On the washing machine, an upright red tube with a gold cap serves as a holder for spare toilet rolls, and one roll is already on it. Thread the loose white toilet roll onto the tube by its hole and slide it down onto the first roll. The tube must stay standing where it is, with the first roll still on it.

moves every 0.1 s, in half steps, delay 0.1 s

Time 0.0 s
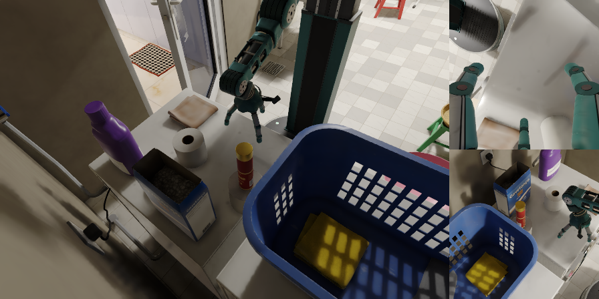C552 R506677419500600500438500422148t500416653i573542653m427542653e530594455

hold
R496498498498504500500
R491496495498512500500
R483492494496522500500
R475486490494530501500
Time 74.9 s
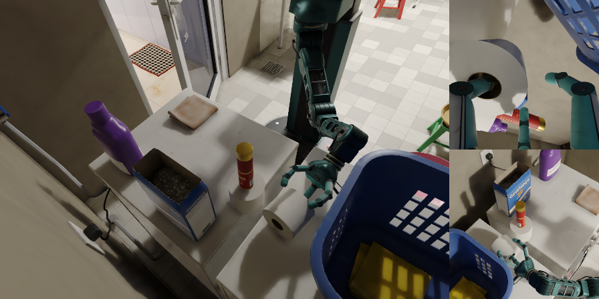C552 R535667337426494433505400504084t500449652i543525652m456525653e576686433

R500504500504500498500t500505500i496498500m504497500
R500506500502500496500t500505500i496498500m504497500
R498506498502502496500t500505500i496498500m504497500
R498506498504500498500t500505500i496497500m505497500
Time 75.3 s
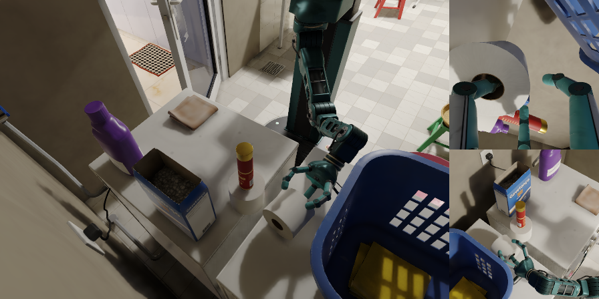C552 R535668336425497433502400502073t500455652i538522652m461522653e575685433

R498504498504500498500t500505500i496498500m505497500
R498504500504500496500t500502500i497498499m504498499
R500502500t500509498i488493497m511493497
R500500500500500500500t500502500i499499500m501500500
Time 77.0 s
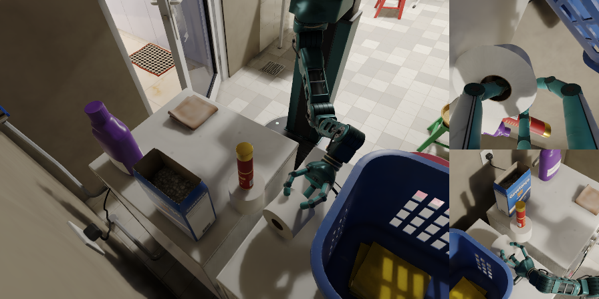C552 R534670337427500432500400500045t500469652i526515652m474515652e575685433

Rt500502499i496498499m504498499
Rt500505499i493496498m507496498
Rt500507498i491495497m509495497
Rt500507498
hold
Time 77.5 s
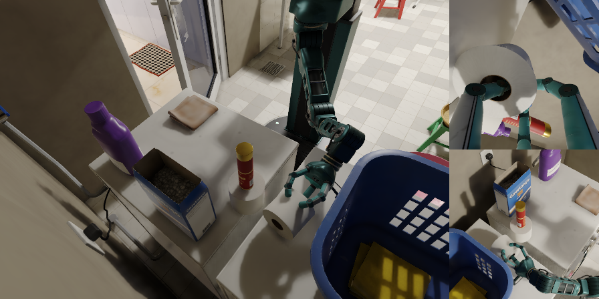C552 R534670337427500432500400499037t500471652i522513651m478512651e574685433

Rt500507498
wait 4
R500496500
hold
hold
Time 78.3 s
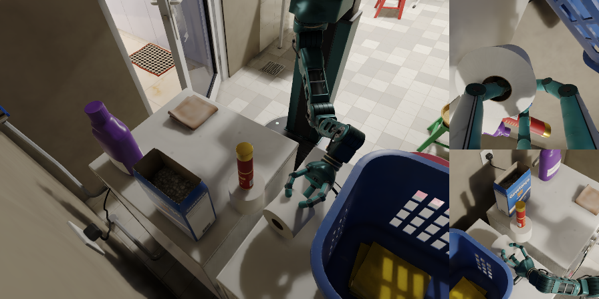C552 R534670337427500432500400500035t500471651i522513651m479512651e574685433

R500500502
hold
R500496500
R500490502502498498500
R502482504i496496498m505496498
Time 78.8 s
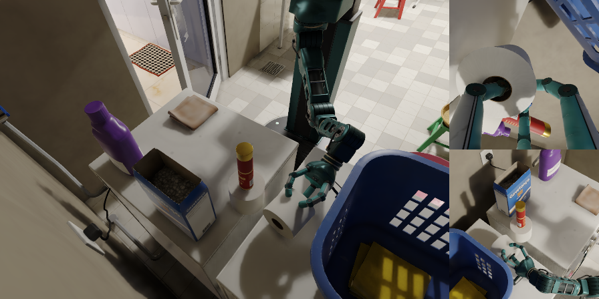C552 R534670337427501432500400499035t500471651i522512651m479512651e574685433

R503474506504498498500i496496498m505496498
R507468511506496495500i496496498m505495498
R510462519505496493500i496496498m505495498
R515462525505496493500i496496498m505495498
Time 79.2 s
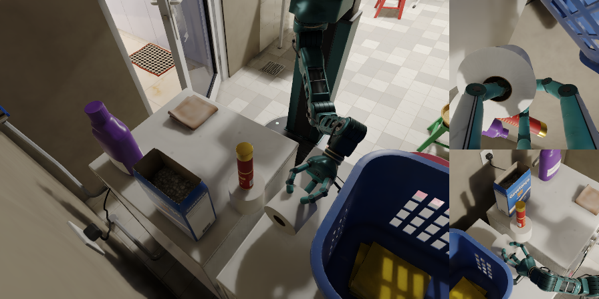C552 R535665338429504430498400496035t500471651i522512651m479512651e574682432

R519468528505496493500t500507498i496496498m505495498
R517476526505496493500i496496498m504495497
R514482521504496496500i496496498m504495497
R508488515i496496498m504495497
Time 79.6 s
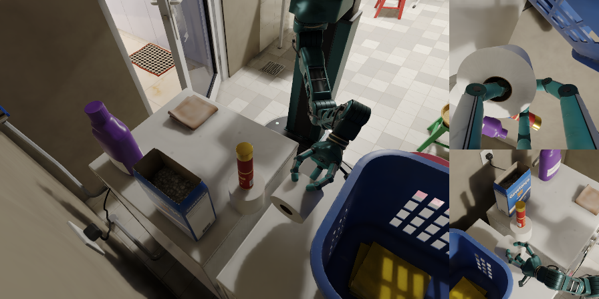C552 R539658344432511428492401492035t500472651i522512651m479512651e575680431

R503496508502500500500i496495498m504495498
Ri496495498m504495498
Ri496495498m504495498
Ri496495498m504495498
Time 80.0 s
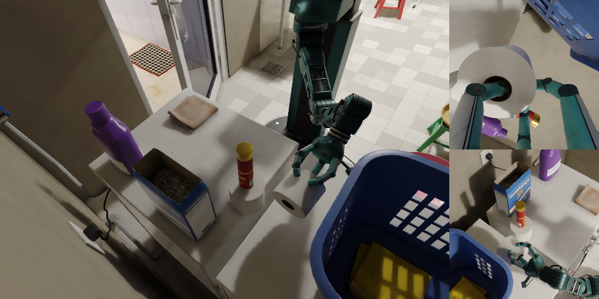C552 R540657345432513428492401491035t500472651i522512651m479512651e576680431

R500498500i496495498m504495498
Ri496495498m504495498
Ri497495498m504495498
Ri497495498m504495498
R500500500i497495499m504495499
Ri497495499m504495499
Ri497495498m504495498
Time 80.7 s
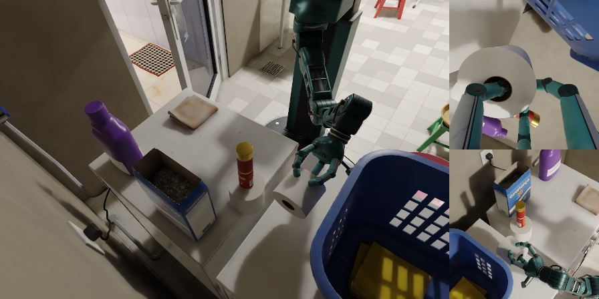C552 R540657345432512428492401491035t500472651i522512651m479512652e576680431

Ri497495498m504495498e500498502
Ri497495498m504495498e500498504
Ri497495499m504495498e500498504
Ri497495499m504495498e500498504
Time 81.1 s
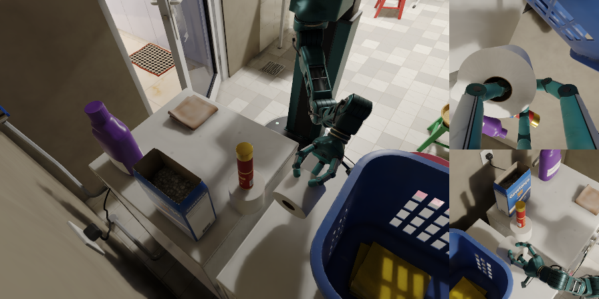C552 R540657345432512428492401491035t500472651i522512651m479512651e576679432

Ri497495498m504495497e501496506
Ri497495498m503495498e499494506
Rt500507498i497495498m503495498e499494508
Ri497495498m503495498e499494508
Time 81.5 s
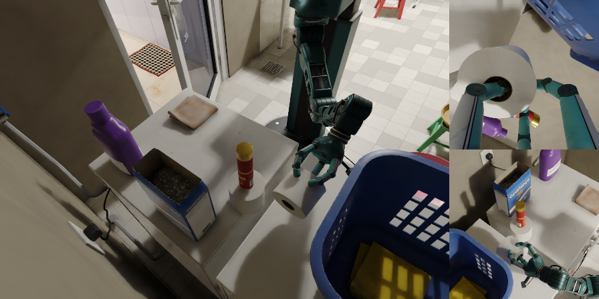C552 R540657345432512428492401491035t500472652i522512651m479512651e576678433

R500502500i497495498m503495498e499494508
Ri497495498m503495498e499492508
Ri497495498m503495498e499490510
Ri497495498m503495498e499488510
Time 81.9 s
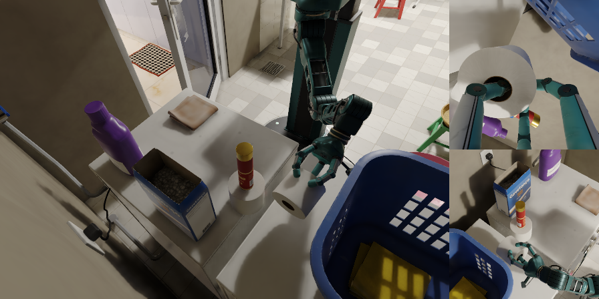C552 R540657345432513428492401491035t500472652i521512651m479512651e576677434

Rt500508497i497495498m503495498e499488512
Ri497495498m503495498e499488512
Ri498495498m503495498e499486512
Rt500507497i497495498m503494498e499484512
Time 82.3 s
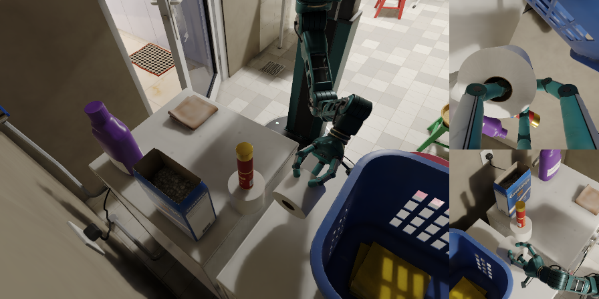C552 R540657345432512428492401491035t500472651i522512651m479512651e575673437

Ri497495498m503494498e499484514
Rt500507498i497495499m503494498e499482514
Ri497495499m503494498e499482514
Ri497495499m503494498e499482514
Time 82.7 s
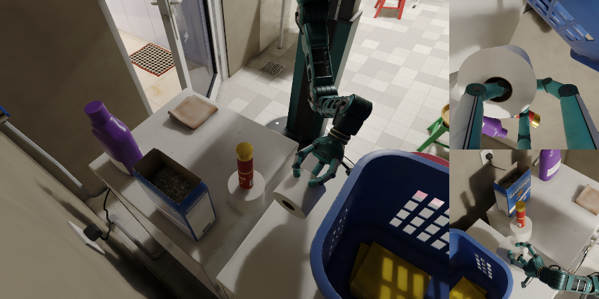C552 R540657345432512428492401491035t500472651i522513651m479512651e575669440

Rt500508497i497495498m503494498e499482514
Ri497495498m503494498e499480512
Ri498495498m503494498e499480512
Rt500507497i498495498m503494498e499478512
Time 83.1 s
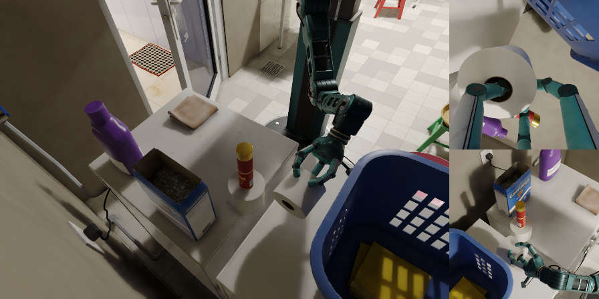C552 R540657345432512428492401491035t500472651i522513651m479512651e575665443

Rt500506498i498495499m503494499e499478512
Rt500507498i497495499m503494499e499478512
Ri498495498m503494498e499476512
Rt500508497i498495498m503494497e499474512
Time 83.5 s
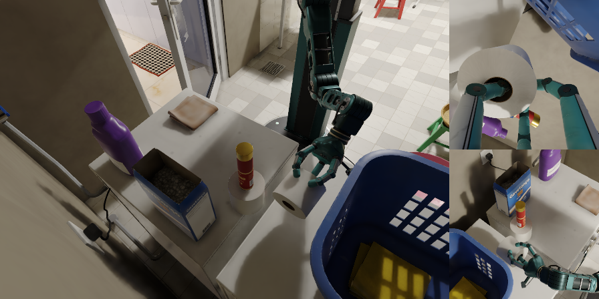C552 R540657345432512428492401491035t500472651i522513651m479512652e575661445

Ri498495498m503494497e499474512
Ri498495499m503495498e499474512
Rt500507498i498495499m503495499e499472510
Ri498495499m503495499e499472510
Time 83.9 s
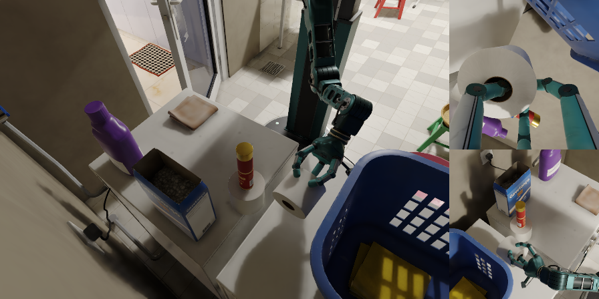C552 R540657345432512428492401491035t500472651i522513651m479512651e575653448

Ri497495499m503494499e499472510
Rt500508497i498495499m503494498e499470510
Ri498495498m503494498e499468508
Ri498495498m503494498e499468508
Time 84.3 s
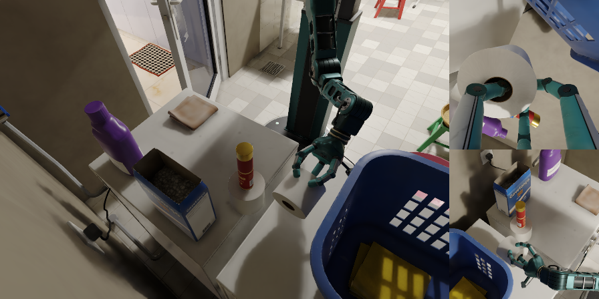C552 R540657345432512428492401491035t500472651i522513651m479512652e575647450

Rt500507498i498495499m503494498e499468508
Ri498495499m503494498e499466506
Ri498495499m503494498e501464506
R500498502t500508497i498494498m503494498e500464504
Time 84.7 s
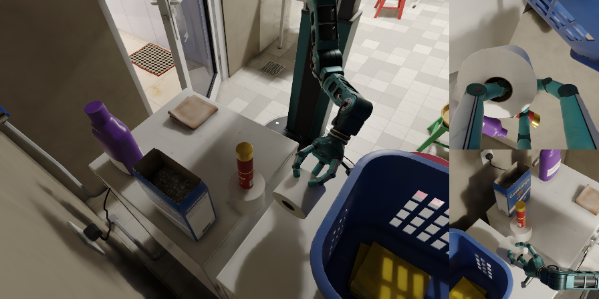C552 R540657345432512428492401491035t500472652i522513651m479512652e575641451

Ri498494498m503494498e500464504
Ri498495498m503494498e500462502
Rt500507498i498495499m503494498e500464500
Ri498495499m503494498e500468500
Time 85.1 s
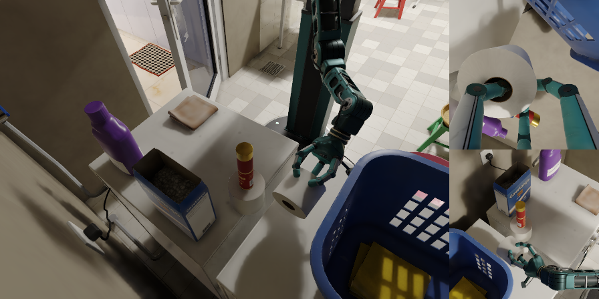C552 R540657345432512428492401491035t500472651i522513651m479512652e575633451

Ri498495499m503494498e500472498
Rt500508497i498495499m503494498e500474498
Ri498495499m503494498e500476498
Ri498495499m503494498e500478498
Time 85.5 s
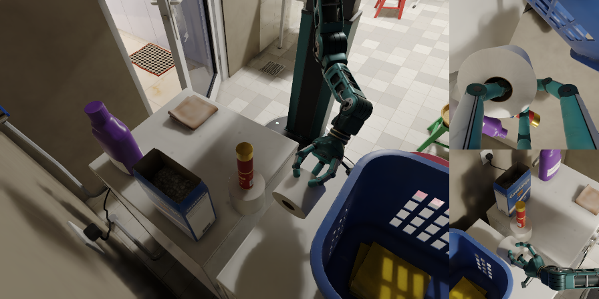C552 R540657345432512428492401491035t500472651i522513652m479512652e575625451

R500496500t500507498i498494499m503494498e500480498
Ri498494499m503494498e500484498
Ri498494498m503494498
Rt500508497i498495498m502494498e500488498
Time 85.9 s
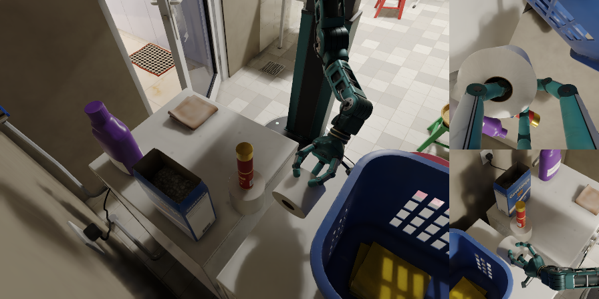C552 R540657345432512428492401491035t500472652i522513652m479512652e575622451

Ri498495498m502494498
Ri498495498m502494498
Rt500507497i498495498m503494498
Ri498495499m503494498
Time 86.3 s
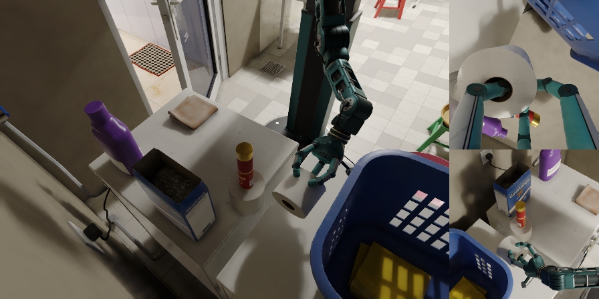C552 R540657345432512428492401491035t500472651i522513651m479512651e575620450

Ri498495499m503494498
Ri498495499m503494498
Ri498495499m502494498
Ri498495499m502494498
R507496507500502498500i498495498m502494498
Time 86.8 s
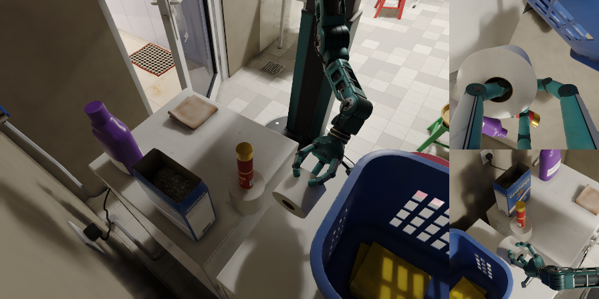C552 R540657345432513428492401491035t500472651i522513652m479512651e575620450

R516494518497504494500i498495498m502494498
R523494532497508490500i498495498m502494498
R529490543499512488500i498495499m502494499
R528488555498516482500i498495499m502494499
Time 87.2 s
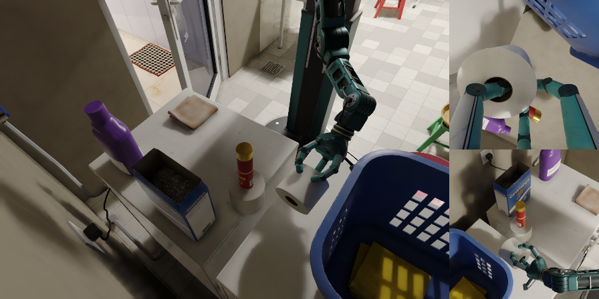C552 R543656349430515430487401492035t500472651i522513651m479512651e576624454

R521488564498520476500i498495499m502494499
R508488563497524472500i498495499m503494498
R498490557497524472500i498495499m503494498
R489492547497524472500i498495499m503494498
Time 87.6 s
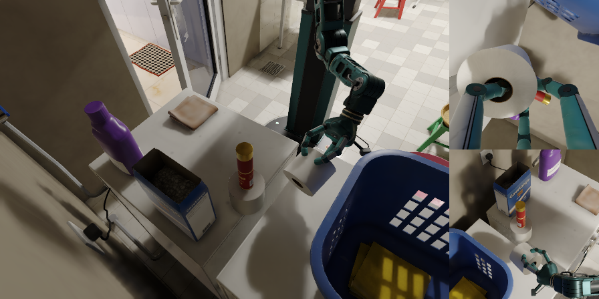C552 R548654362425526440470405497035t500472651i522513651m479512652e578630462

R482494542499524474500i498495499m502494498
R480494538499524474500i498495498m502494498
R478496536499524472500i498495498m502494498
R475496533499524472500i498495498m502494498
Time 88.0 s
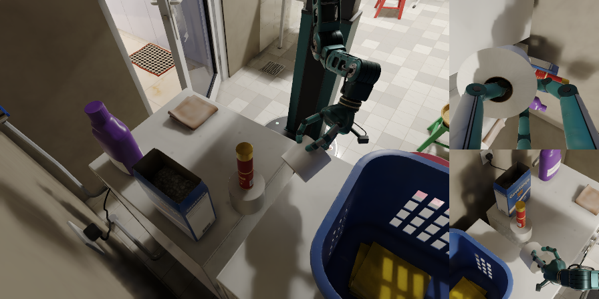C552 R545653374423544454448415506035t500472651i522513651m479512651e575632464

R473496531499524474500i498495499m502494499
R471496529499526474500i498495499m502494499
R471496527499526474500i498495499m502494499
R468496525499524474500i498495499m502494498
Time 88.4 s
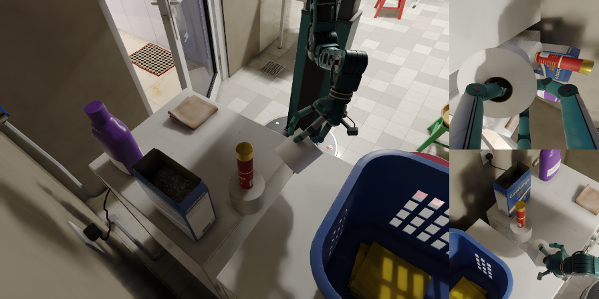C552 R539653381426559468434427518035t500472651i522513651m479512652e570631463

R466496524501524474500i498495499m502494498
R466494524501524474500i498495499m502494498
R464494524499524474500i498495498m502494498
R460496524499524474500i498495498m502494498
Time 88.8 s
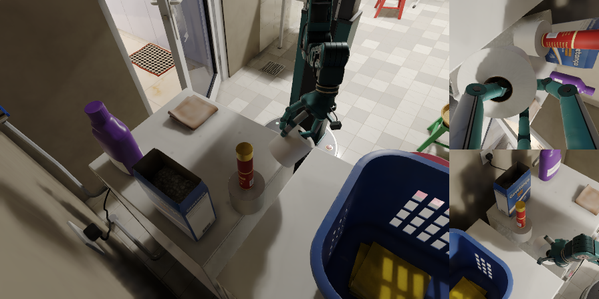C552 R532652387435573481425441531035t500472651i522513652m479512651e563630461

R458496522501524474500i498495498m502494498
R456498523501524472500i498495499m502494499
R454500523501526474500i498495499m502494499
R452502521501526474500i498495499m502494499
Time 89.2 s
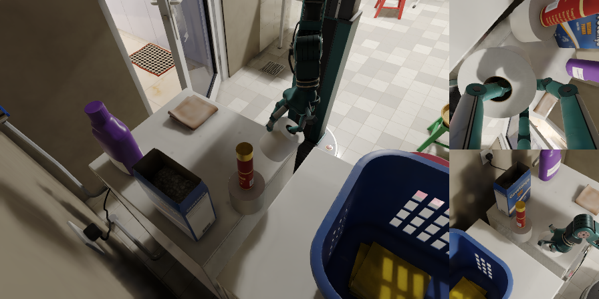C552 R524652392447584491422455543035t500472651i522513651m479512651e557628460

R452504521499524474500t500508497i498495498m502494498
R450510523499524474500i498495498m502494498
R446514524499524474500i498495498m502494498
R444520524497524474500i498495499m502494498
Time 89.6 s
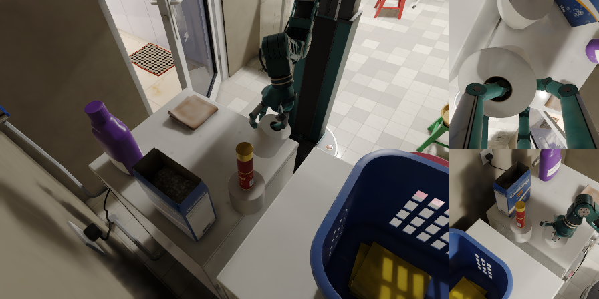C552 R513655398466594500425473560035t500472651i522513651m479512651e544624461

R446526524495524474500i498495499m502494498
R446534526495524474500i498495499m502494498
R447538528495524474500i498495499m502494499
R454538525496522478500i498495499m502494499
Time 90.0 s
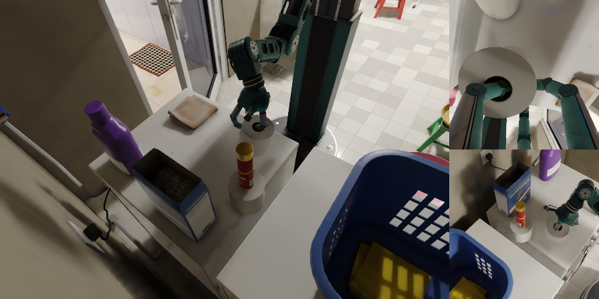C552 R501661403486599502434489574035t500472651i522513651m479512651e534623466

R462534520496520482500i498495499m502494499
R472526517497516488500i498495499m502494499
R481518514497510492500i498495499m502494499
R493512507498506496500i498495498m502494498
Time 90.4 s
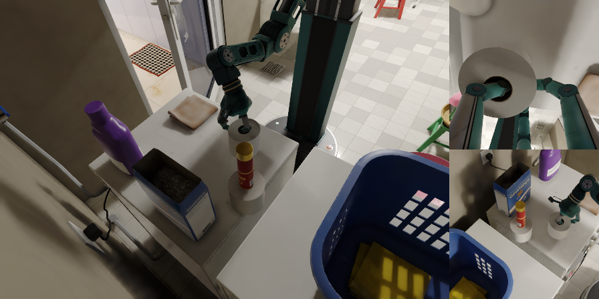C552 R494668408499600501444499583035t500472651i522513651m479512651e529622469

Ri498495498m502494498
R500500500i498495499m502494498
Ri498495499m502494498
Ri498495499m502494498
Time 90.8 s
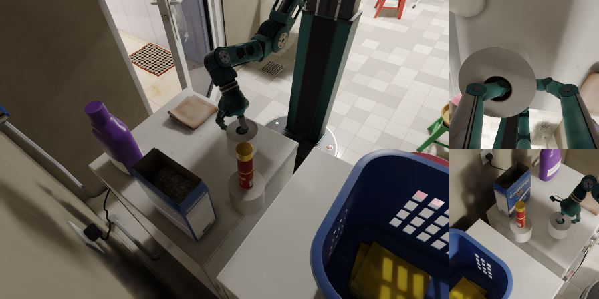C552 R493669408500600500445500584035t500472651i522513651m479512651e529622469

Ri498495499m502494499
Ri498495499m502494499
Ri498495499m502494499
Ri498495498m502494498
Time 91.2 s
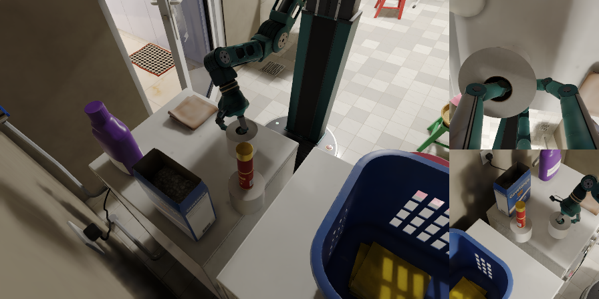C552 R493669408499600500445500584035t500472651i522513651m479512651e529622469

R500504500i498495498m502494498
R500512500i498495499m502494499
R500518502i498495499m502494498
R500518502i498495499m502494498
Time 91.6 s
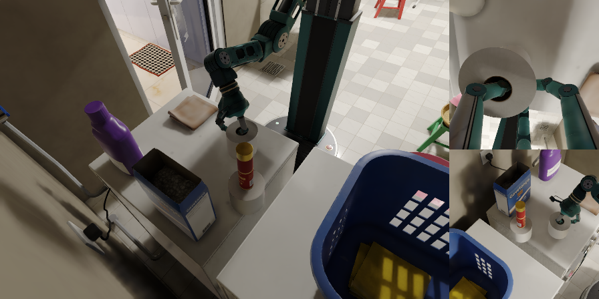C552 R493671408500600500445500584035t500472651i522513651m479512651e530623470

R500514500i498495499m502494498
R500512500i498495499m502494499
R500508500i498495499m502494499
R500504500i498495499m502494499
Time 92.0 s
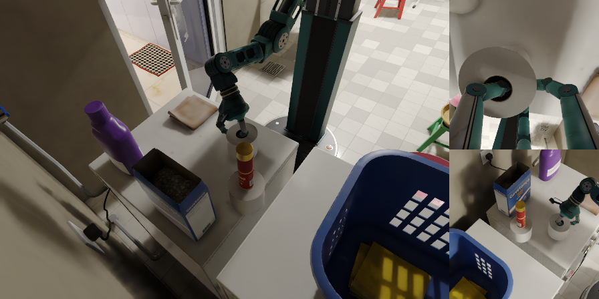C552 R493675408500600500445500584035t500472651i522513651m479512651e530623470

Ri498495498m502494498
R500500500t500507498i498495499m502495499
Rt500503499i499498499m501498499
R500500500t500499500i501500500m499500500
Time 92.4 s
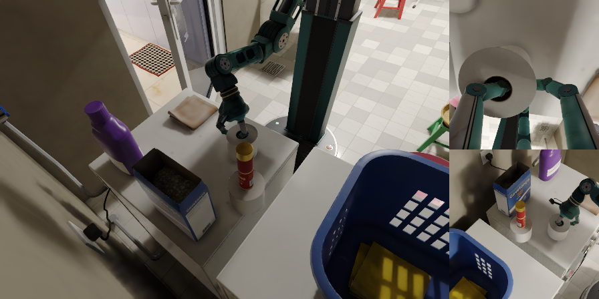C552 R493675408499600500445500584035t500472651i522513651m479512651e530623470

Ri501501500m499501500
Rt500499500i502501500m498501500
Rt500498500i502501500m498501500
Rt500497500i503502500m497502500
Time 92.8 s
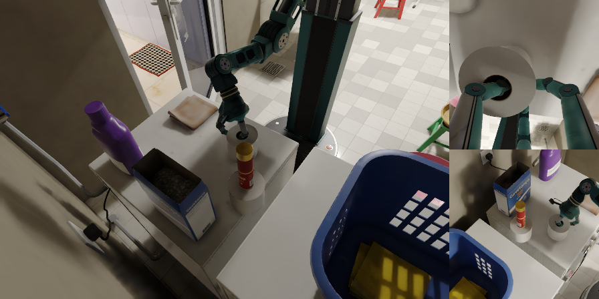C552 R493675408499600500445500584038t500470652i523513651m478513651e530623470

hold
Rt500499500i503502500m496502500
Ri503502501m496502501
Rt500499501
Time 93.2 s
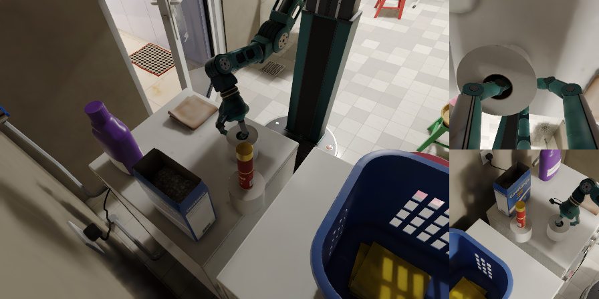C552 R493675408499600500445500584045t500467652i526515651m474515651e530623470

R500498502i502501501m498501501
R498496502
R498490502m499501500
R500482502
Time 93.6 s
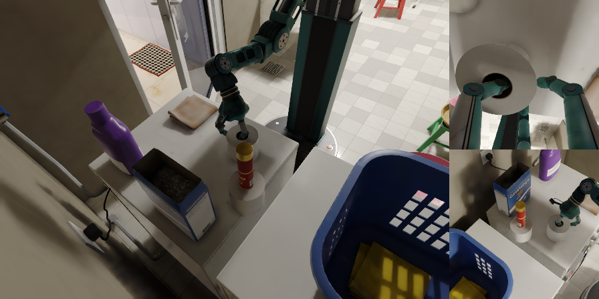C552 R493674408500600500445500584050t500466653i529517652m471516652e530623470

R500474500
R500466500
R502458500492506505500
R508456501483514512500t500498500i502501500m499501500
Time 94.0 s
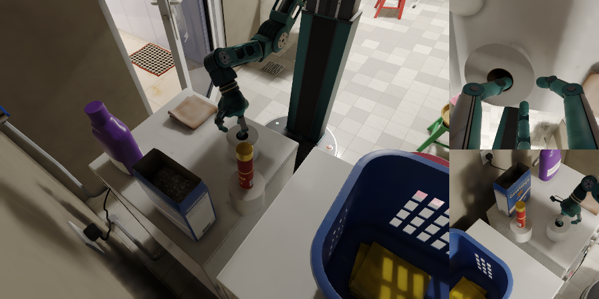C552 R493668408499600499446500584051t500466653i529517652m471517652e530624471

R517458504479520514500t500493500i507504500m494504500
R524460504480520516500t500499500i501501500m499501500
R532466501480520516500t500495500i504503500m496503500
R538472500478520516500t500498500i501501500m499501500
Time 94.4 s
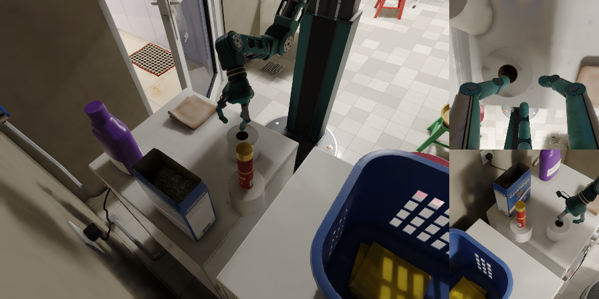C552 R497659409486598485458508590058t500463653i533519653m467519652e539633478

R542478500478520516500t500492500i506504500m494504500
R544482500477520514500t500499500i501501500m499501500
R538488500481516512500t500495500i505503500m495503500
R528492501487512509500t500499500i502501500m498501500
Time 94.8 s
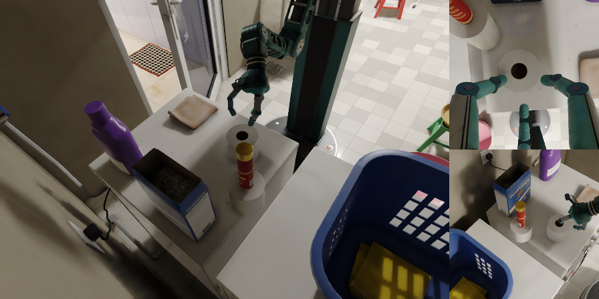C552 R504654408473592473469518593068t500457653i536521653m464521652e549639484

R516496500493506507500t500493500i506504500m494504500
Rt500489500i510506500m490506500
Rt500485500i514508500m486508500
Rt500483500i515509500m485509500
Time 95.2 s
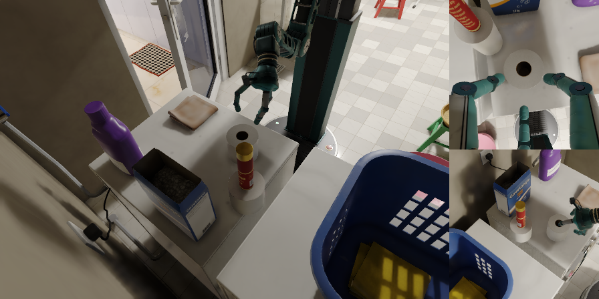C552 R508653408467589469473523594087t500448653i545526653m456526653e554642488

Rt500483500i515509500m485509500
Rt500483500i515509500m485509500
Rt500485500i514508500m486508500
Ri509505499
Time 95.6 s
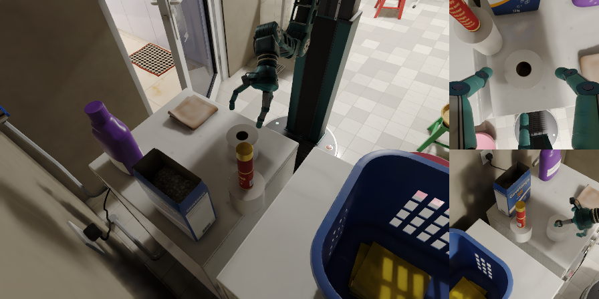C552 R508653408467589469473523594126t500428653i561535653m439535653e554642488

hold
hold
hold
hold
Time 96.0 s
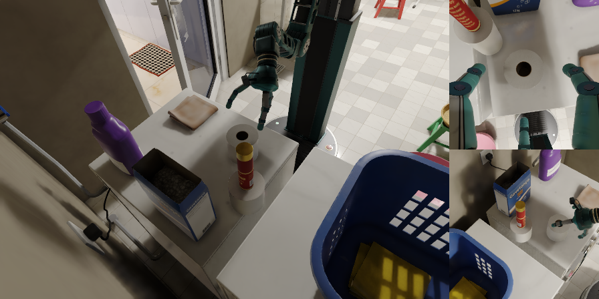C552 R508653408467589469473523594146t500419653i570541652m429541653e554642488

Rt500497499i503502500m498501499
hold
Rm498501500
Rt500499500
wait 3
R496514496t500506500i496497500m504498500
R491530491i495497500
